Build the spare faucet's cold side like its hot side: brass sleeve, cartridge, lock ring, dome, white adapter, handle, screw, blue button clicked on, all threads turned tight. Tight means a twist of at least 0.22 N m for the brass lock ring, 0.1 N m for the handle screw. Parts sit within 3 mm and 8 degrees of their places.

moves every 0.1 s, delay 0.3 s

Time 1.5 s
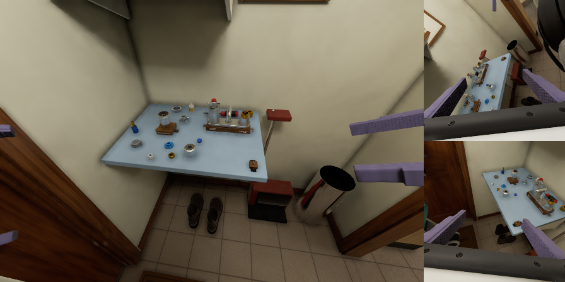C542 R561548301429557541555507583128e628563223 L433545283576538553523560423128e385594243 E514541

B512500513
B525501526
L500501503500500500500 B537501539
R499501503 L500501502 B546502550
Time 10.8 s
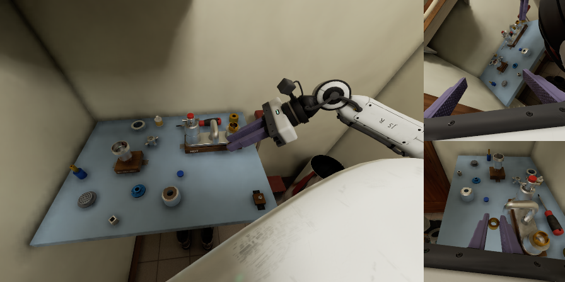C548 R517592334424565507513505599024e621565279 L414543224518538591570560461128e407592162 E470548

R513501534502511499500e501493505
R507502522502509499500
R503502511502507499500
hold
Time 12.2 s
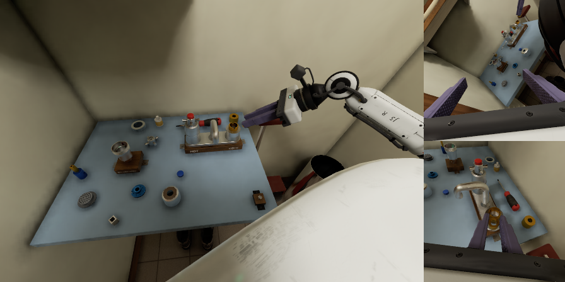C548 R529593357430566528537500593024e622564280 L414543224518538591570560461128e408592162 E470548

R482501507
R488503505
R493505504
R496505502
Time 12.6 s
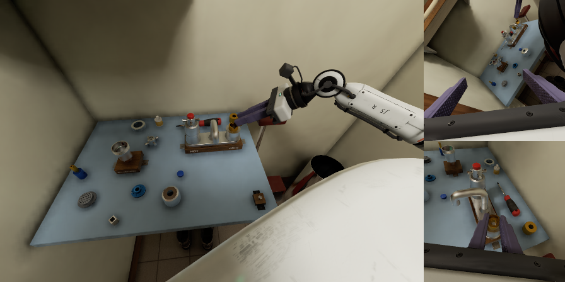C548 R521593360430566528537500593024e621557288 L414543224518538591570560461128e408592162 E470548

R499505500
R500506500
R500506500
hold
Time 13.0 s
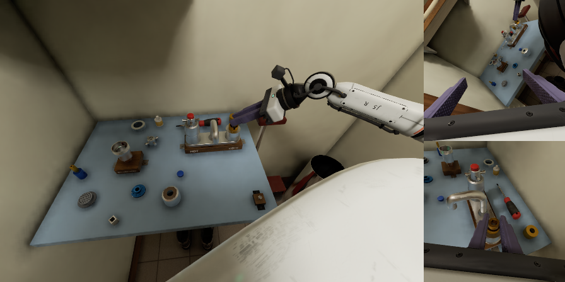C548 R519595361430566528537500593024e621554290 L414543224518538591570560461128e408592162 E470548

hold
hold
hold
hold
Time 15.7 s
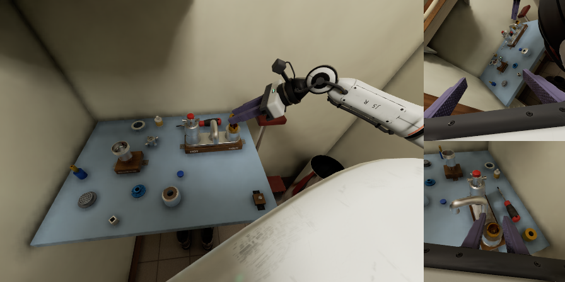C548 R518591360430565528537500593038e618562290 L414543224518538591570560461128e408592162 E470548

R483478495500497499500e490497518
R471468491499495499500e492481528
R465471488499495499500e487481532
R460477487500495499500e478495531
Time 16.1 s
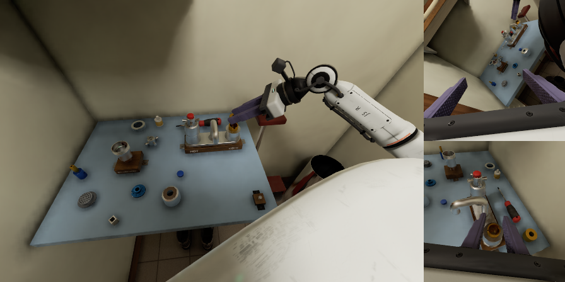C548 R516588360430566527535500594038e612569294 L414543224518538591570560461128e408592162 E470548

R454483486500495500500e465507532
R450487485500495500500e456512531
R449493485500494499500
R449498485500494499500
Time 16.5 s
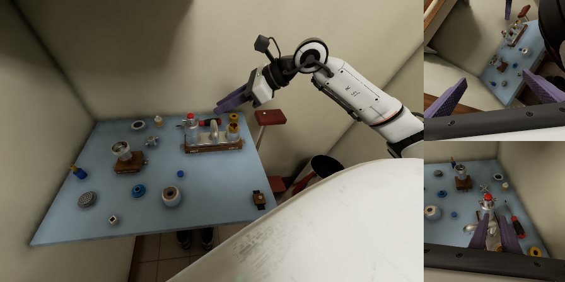C548 R496576354429568520527500596024e602566309 L414543224518538591570560461128e408592162 E470548

R449503484500495500500
R449506485500495500500
R449509485500495499500
R450511485500495499500
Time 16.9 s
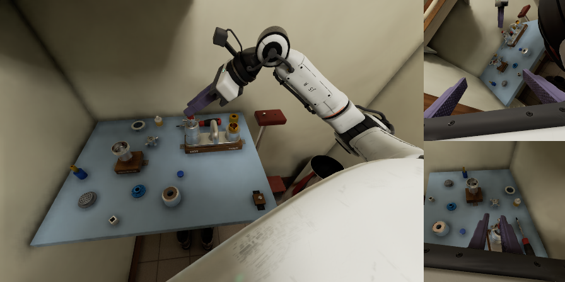C548 R476575348429569515520500598024e581571320 L414543224518538591570560461128e408592162 E470548

R451513485500495500500
R451514486500495500500
R451515486500496500500
R451516486500496500500
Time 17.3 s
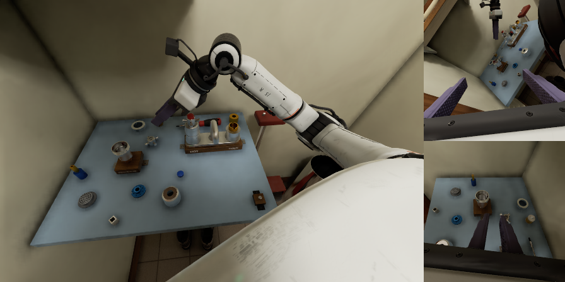C548 R453579341430571509512500599024e561573324 L414543224518538591570560461128e408592162 E470548

R452516486500496499500
R452516486500496499500e457501491
R451516486500496500500
R451517486500496500500
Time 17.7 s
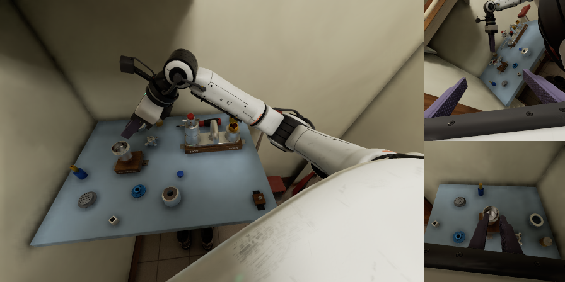C548 R429587334431572503504500600024e541573323 L414543224518538591570560461128e408592162 E470548

R452516487500496500500
R453516487500496500500
R458516488500496499500
R465515490500496499500
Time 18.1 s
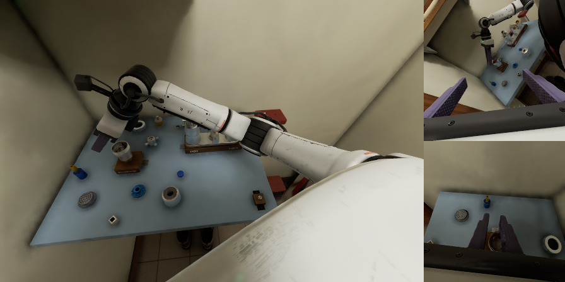C548 R409594328432573498498500600024e522571317 L414543224518538591570560461128e408592162 E470548

R475513494500497500500
R485512497500498500500
R493507499
R498502500500500501500
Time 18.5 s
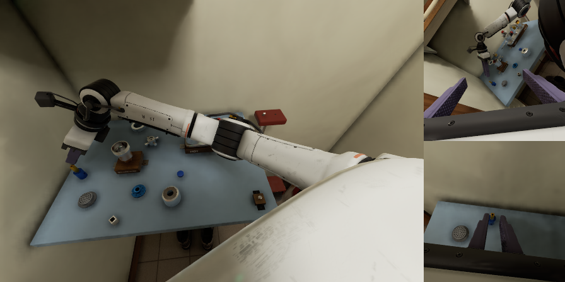C548 R391601323434575493490500600024e507566311 L414543224518538591570560461128e408592162 E470548

hold
R501501501
hold
hold
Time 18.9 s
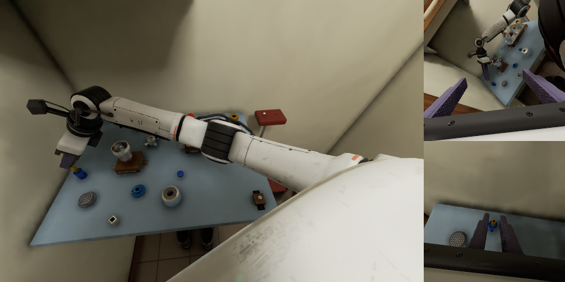C548 R389603323433574493490500599024e506566309 L414543224518538591570560461128e408592162 E470548

R500500501
hold
hold
R499501500
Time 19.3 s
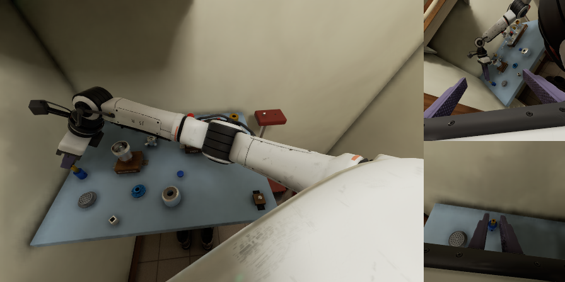C548 R389603323433574493490500599024e506566309 L414543224518538591570560461128e408592162 E470548

R494506499
R490512498
R492517498
R497519499500500500476
R500516500
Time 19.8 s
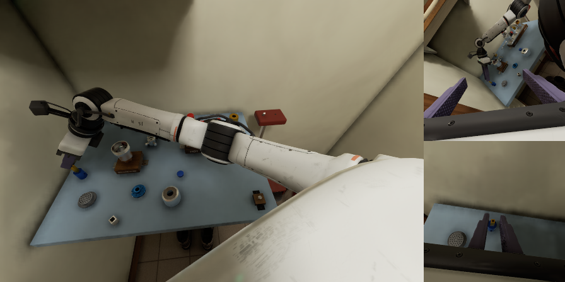C548 R387606322433574493490500599024e504565307 L414543224518538591570560461128e408592162 E470548

R500511500
R500506500
hold
hold
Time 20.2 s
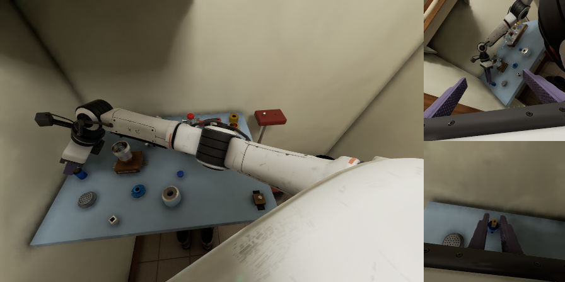C548 R386612322433574493490500599011e503567306 L414543224518538591570560461128e408592162 E470548

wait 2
R502492501500502500500
R504479503500505500500
R511465507501509501500e513501512
R521459511501513501500e520503516
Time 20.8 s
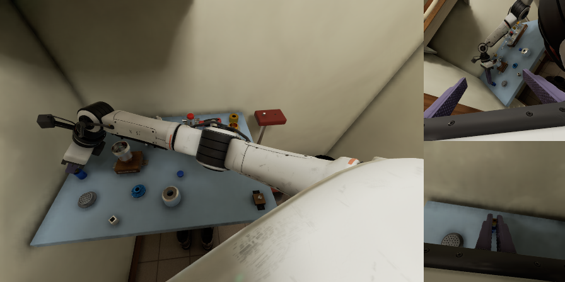C548 R386611322433574494491500600009e504567306 L414543224518538591570560461128e408592162 E470548

R529459515501515501500
R534462518501514501500
R539467519500514501500
R542470519500514501500
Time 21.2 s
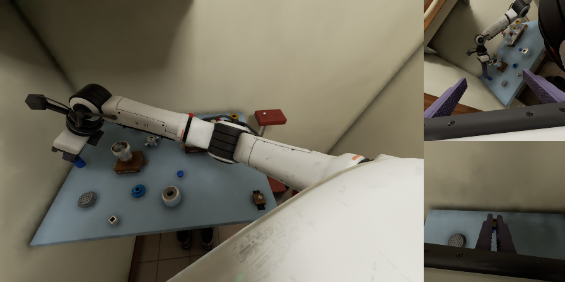C548 R395594327432573508509498600009e512568313 L414543224518538591570560461128e408592162 E470548

R544473519500514500500
R546476520500514500500e526501512
R548479520500513500500e526502510
R549481520500513500500
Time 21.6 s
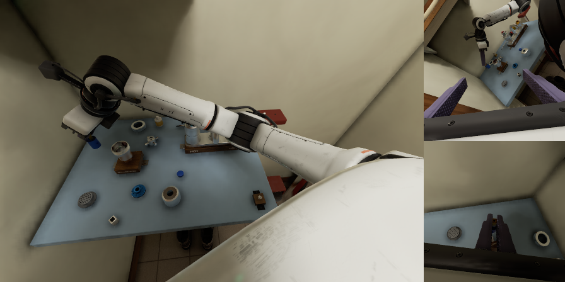C548 R415579336434571524533498594009e524567320 L414543224518538591570560461128e408592162 E470548

R549483519500514500500
R550485519500514500500
R552487519500513500500
R553489519499514499500
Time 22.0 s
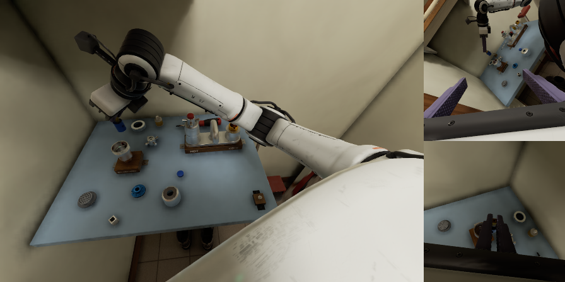C548 R434572343439571536549498587009e536568324 L414543224518538591570560461128e408592162 E470548

R553492518499514499500e535491507
R553494517500514500500e543483508
R554495516500515500500e544483505
R555497515499515499500e540489500
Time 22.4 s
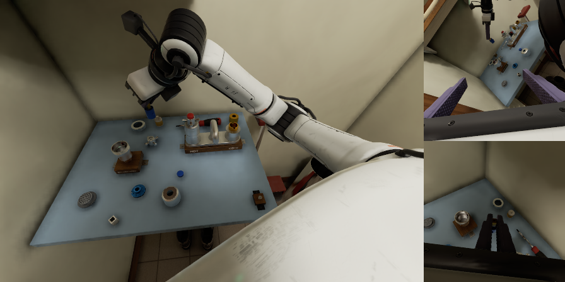C548 R461566352449571549568499573009e551566327 L414543224518538591570560461128e408592162 E470548

R555501514499515499500e542489497
R554504513499515500500e544486494
R554507512499516500500
R555510511499517499500
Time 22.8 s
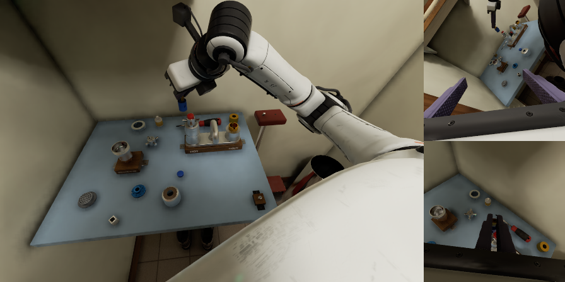C548 R485566358461571559583499555009e571560328 L414543224518538591570560461128e408592162 E470548

R552516508498518499500
R548521506498519500500
R538525504498517500500
R527526502498514499500
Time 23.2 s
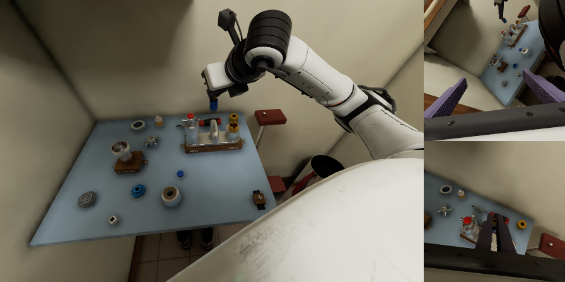C548 R509571362478572566595500532009e589557322 L414543224518538591570560461128e408592162 E470548

R516524500499511499500
R507520500499508499500
R502511500499504499500
hold
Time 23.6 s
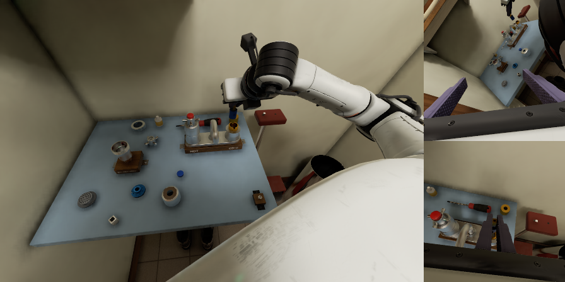C548 R520582363492574567599500512009e595559317 L414543224518538591570560461128e408592162 E470548

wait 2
R500500500
R500502499
R499505498500500501500
R499507498
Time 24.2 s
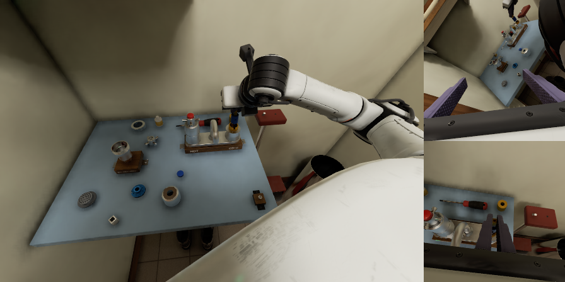C548 R520584363494574567600499510009e594560317 L414543224518538591570560461128e408592162 E470548

R500506499
R500505500
R500506500
R500506500
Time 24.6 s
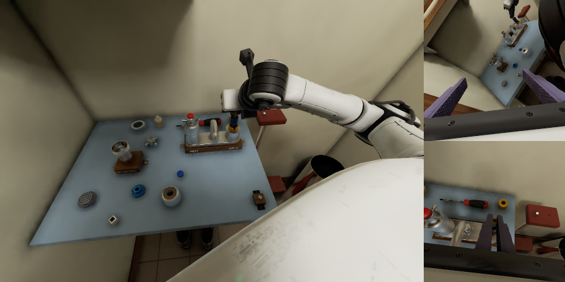C548 R520587362493574567600500510009e595561316 L414543224518538591570560461128e408592162 E470548

R500506500
R500506500
R500505500
R500506500
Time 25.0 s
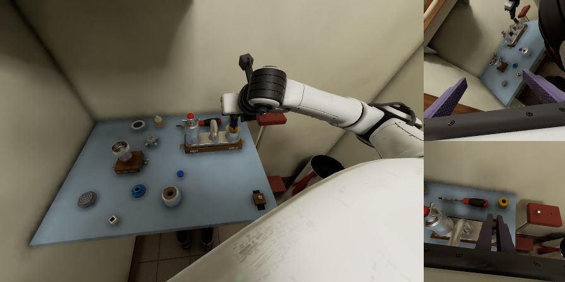C548 R520590362493574567600500510009e596562316 L414543224518538591570560461128e408592162 E470548

R500510500
R500511500
R500510501
R500512502
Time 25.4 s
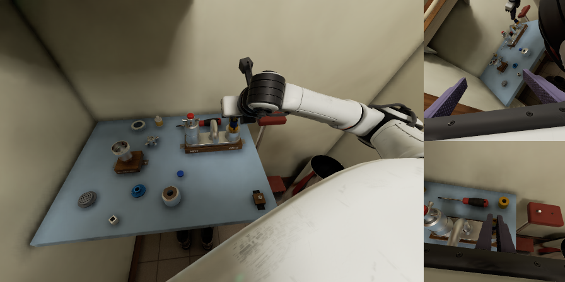C548 R520591363493573568600501510009e596562315 L414543224518538591570560461128e408592162 E470548

R499514502
R499513503
R499513503
R500513503
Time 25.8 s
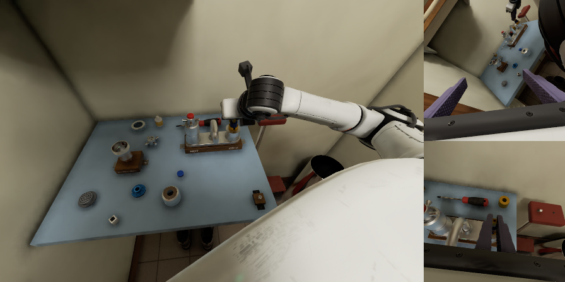C548 R520593363493573568600500510009e597563315 L414543224518538591570560461128e408592162 E470548

hold
hold
R500509502
R500505501
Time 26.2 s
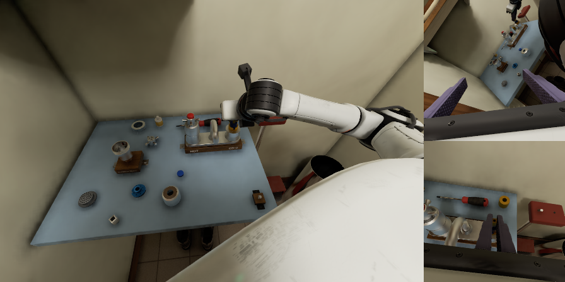C548 R519593363493573568600501510009e597563315 L414543224518538591570560461128e408592163 E470548

R500501500
R500498499
R500497499
hold
hold
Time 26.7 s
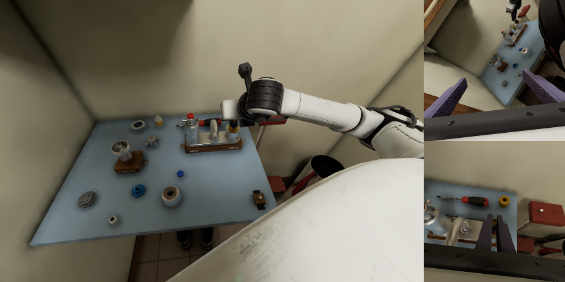C548 R520593363493574567600500510009e597563314 L414543224518538591570560461128e407592162 E470548

R500497499500500500515
hold
hold
hold
hold
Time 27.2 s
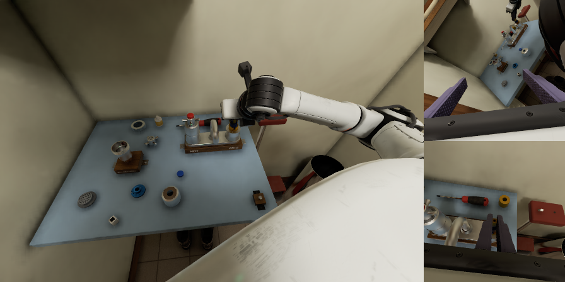C548 R520593362493574567600500510009e597563314 L414542224518538591570560461128e407592162 E470548

hold
hold
hold
hold
R500490500
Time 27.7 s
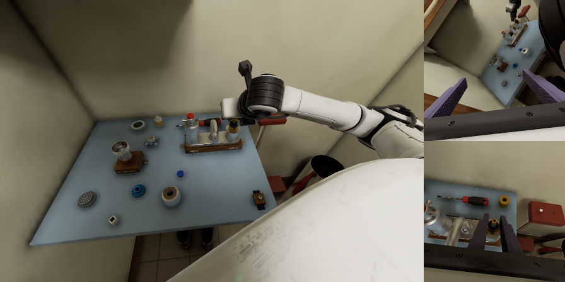C548 R520592362493574567600500510024e596563315 L414543224518538591570560461128e408592162 E470548

R500480501500499500500
R501482509500494500500
R503491520499489500540
R505503529499486500540
R505514534500484501540
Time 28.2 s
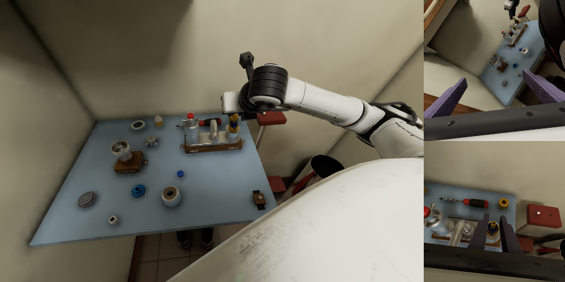C548 R520586364490574567599500514024e597560315 L414543224518538591570560461128e408592162 E470548

R506521534500483501540
R507524533500482500537
R507527531501483500500
R507530529501484500500
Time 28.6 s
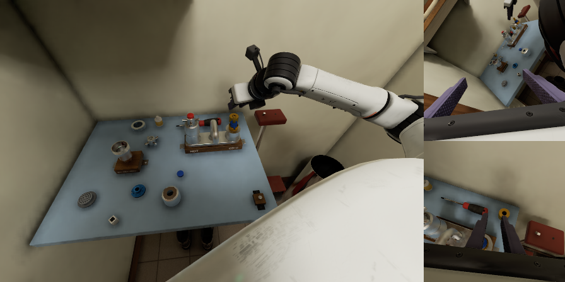C548 R522592380473575560592501540062e607553309 L414543224518538591570560461128e408592162 E470548

R507531524501485500500
R505529518501488500500
R503524511501492500500
R501518505500494500500
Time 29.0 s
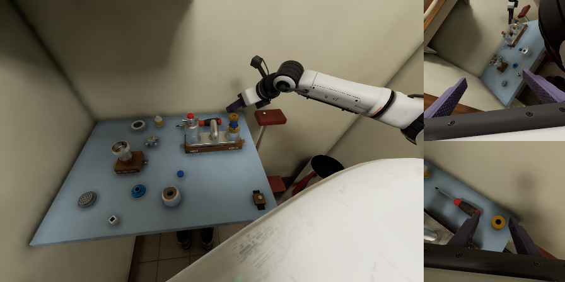C548 R525603391461575554581500558067e610553307 L414543224518538591570560461128e408592162 E470548

R500510501
hold
hold
R501500500
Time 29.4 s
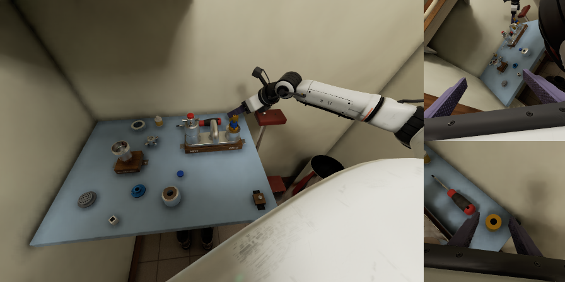C548 R526611394456574550575500566067e609555307 L414543224518538591570560461128e408592162 E470548

R500502501
R496509504
R493516507500499500462
R495517506
R499513502501500500500
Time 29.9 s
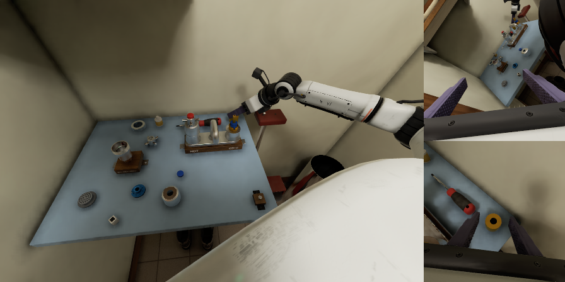C548 R526612394456574550575500566067e608557307 L414543224518538591570560461128e408592162 E470548

R500507500
hold
R500501500
hold
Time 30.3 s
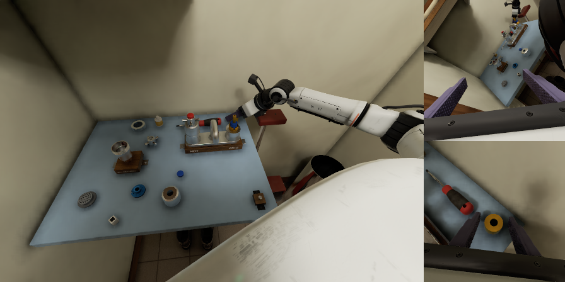C548 R524619396455574550575500566043e606560308 L414543224518538591570560461128e408592162 E470548

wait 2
R500490498499500500500
R501477495498500499500
R503465487498500499500
R504461478498500499500
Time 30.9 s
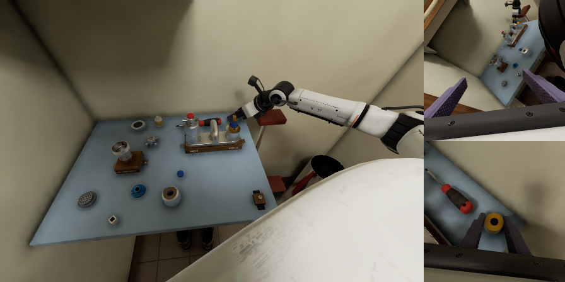C548 R524618395456574550575500566042e606559308 L414543224518538591570560461128e408592162 E470548

R507460471498500499500
R509460468498500499500
R510461466
R509463464499501500500
